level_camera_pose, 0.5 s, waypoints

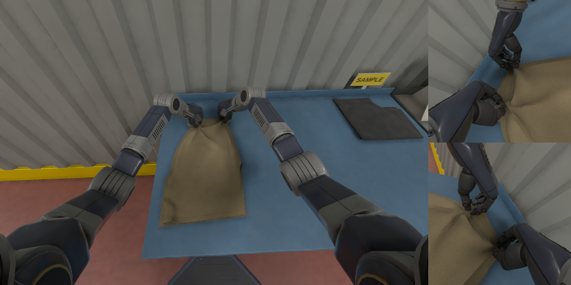R 48 607 589, 0 100 2, -61 -2 79, 0, tips 19 43 122, 22 58 126, 6 52 125, -12 47 121, -27 49 109. L -80 608 560, 0 100 2, -54 2 -84, 0, tips 16 -43 123, 21 -58 125, 3 -54 125, -12 -50 122, -27 -53 109. Base. Head 0 53. Camera 1447, 0 80 61, 100 0 0
R512652397500600502439498579000t500500500i500500500m500500500r500500500l500500500 L480652390500600502446502416000t500500500i500500500m500500500r500500500l500500500 B500500500 E500500

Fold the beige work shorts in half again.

R512651398500600503439498579000t502534480i497475488m499487493 L480651391500600503446502416000t505465479i499520491m501513493l499499500
